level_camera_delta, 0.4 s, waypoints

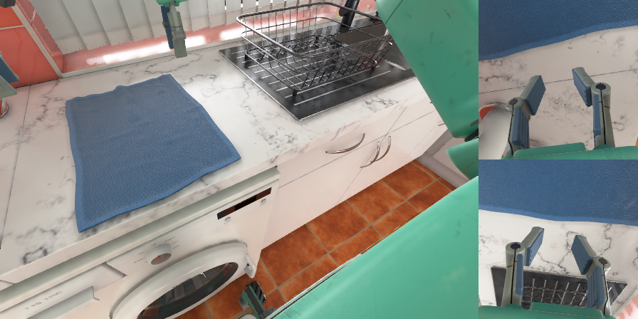R -132 181 473, -2 100 1, -46 -1 89, 38. L -394 183 329, 0 100 2, 50 1 -86, 38. Base. Camera 1258, 0 76 65, 100 0 0

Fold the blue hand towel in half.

R502500498500497498497 L501499497498503500500
